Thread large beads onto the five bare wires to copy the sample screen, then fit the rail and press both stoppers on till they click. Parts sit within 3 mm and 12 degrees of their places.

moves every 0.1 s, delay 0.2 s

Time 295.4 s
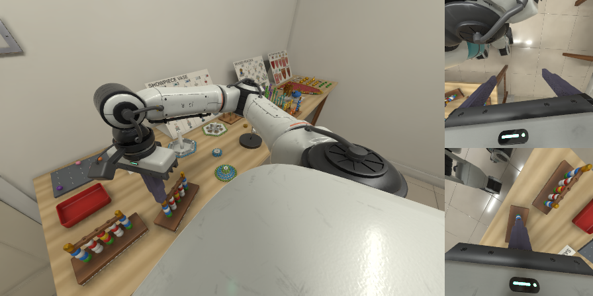C540 R453593306499600500404499528000e511541351 L432553180500600500450500414128e441504108 E440539

R500497500500500500500
hold
hold
hold
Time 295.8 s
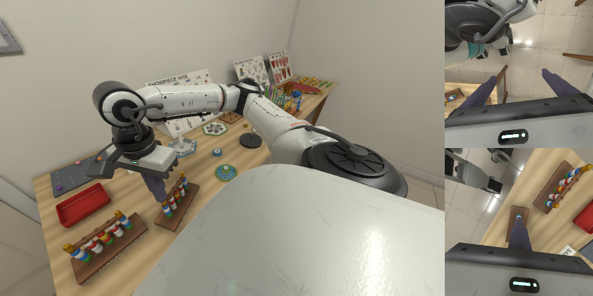C540 R454593306500600500404500528000e512541351 L432553180500600500450500414128e442503108 E440539

hold
R500501500
R500505500
R500508500
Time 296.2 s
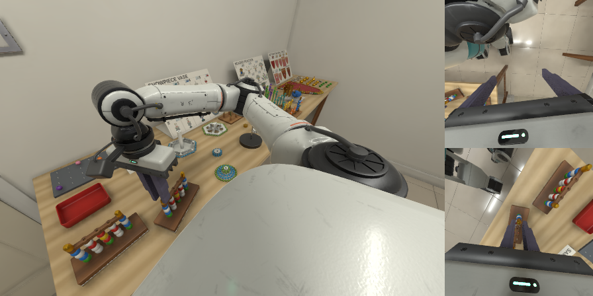C540 R454593306500600500404500528019e511541351 L432553180500600500450500414128e442504108 E440539

R500509500
R500508500
hold
hold
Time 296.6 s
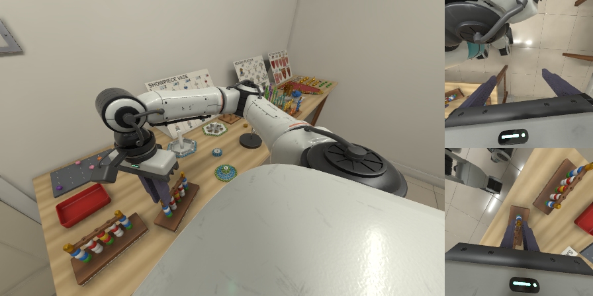C540 R454596306500600500404500528019e512542351 L432553180500600500450500414128e442504108 E440539

hold
R500500500500500500497
R500500500500500500496
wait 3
R500501500500500500497
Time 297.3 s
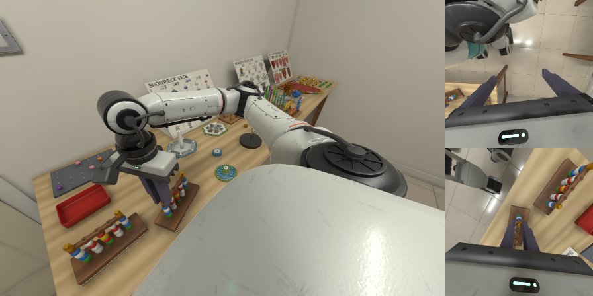C540 R454596306500600500404500528015e512543351 L432553180500600500450500414128e442504108 E440539

hold
hold
R500500500
R500499500
R500498500500500500496
R500497500500500500509
hold
R500497500
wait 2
R500498500500500500509
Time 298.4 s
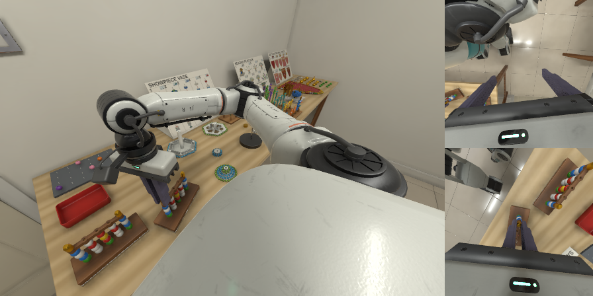C540 R454596306500600500404500528013e512543351 L432553180500600500450500414128e442504108 E440539

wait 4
R500500500
R500501500
R500502500
R500503500
hold
hold
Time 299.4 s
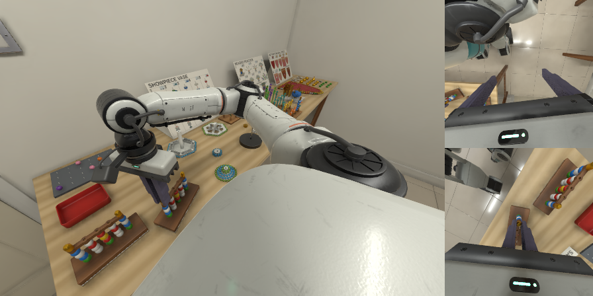C540 R454596306500600500404500528014e512542351 L432553180500600500450500414128e442504108 E440539

R500502500500500500510
R500502500500500500508
hold
hold
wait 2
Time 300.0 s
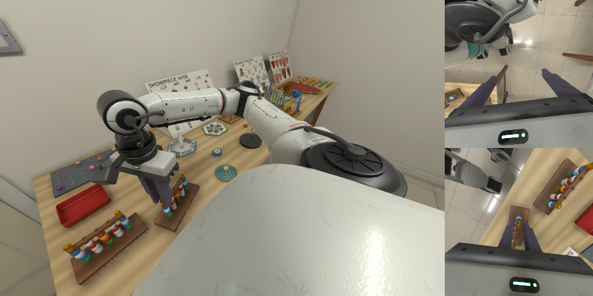C540 R454596306500600500404500528022e512543351 L432553180500600500450500414128e442504108 E440539

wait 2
R500494500
R500486500500500500540
R501473499500500500540
R503463497500500500540e498475499
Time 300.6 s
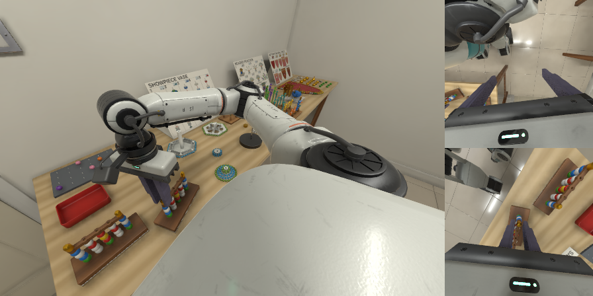C540 R454596306500600500404500528022e512542351 L432553180500600500450500414128e442504108 E440539

R511464490500500500540e502469499
R518469484500500500540e504471498
R519478484e505477498
R515487487e503485498
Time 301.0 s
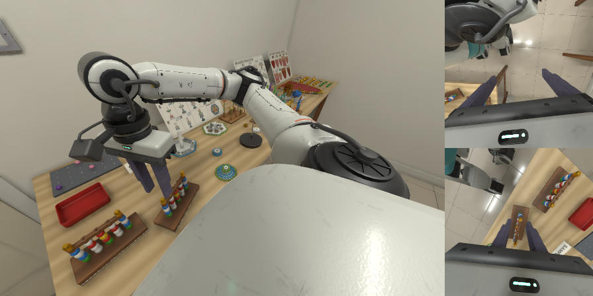C540 R456581304500600500404500527052e512532351 L432553180500600500450500414128e442503108 E440539

R509493492
R505496496
hold
hold
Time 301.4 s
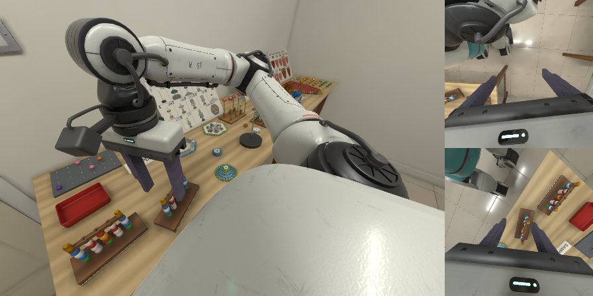C540 R462574298499600500404499527070e513525350 L432553180500600500450500414128e442503108 E440539

hold
hold
R500500499
hold
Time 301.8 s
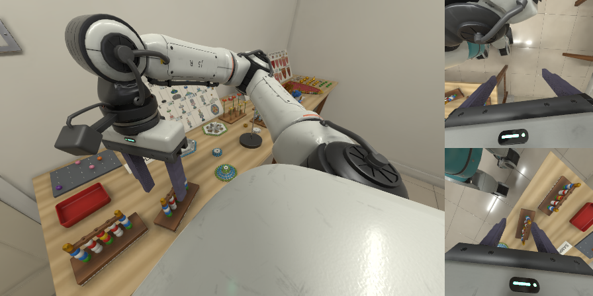C540 R463574298500600500404500527070e513525350 L432553180500600500450500414128e442503108 E440539

hold
hold
hold
hold
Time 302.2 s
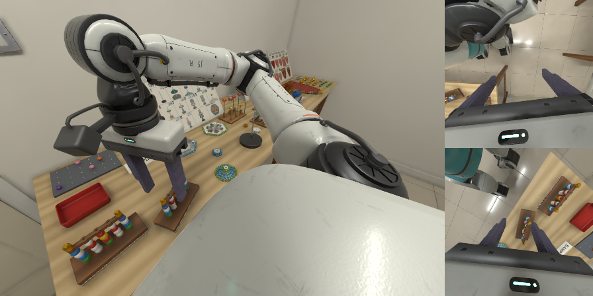C540 R463574297500600500404500527070e513525350 L432553180500600500450500414128e442503108 E440539

done
